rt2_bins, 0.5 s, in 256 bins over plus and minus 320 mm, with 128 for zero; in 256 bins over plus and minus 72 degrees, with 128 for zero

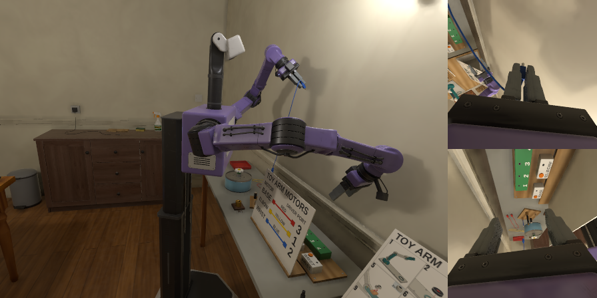R 573 -157 1061, -32 44 -84, -81 -58 0, 75. L 431 236 1438, 72 -21 -66, 69 31 66, 11. Base. Camera 248 -1018 1442, -13 95 -28, 99 16 6

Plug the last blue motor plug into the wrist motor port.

0 128 128 128 128 128 128 52 149 77 126 127 128 129 255 128 128 128
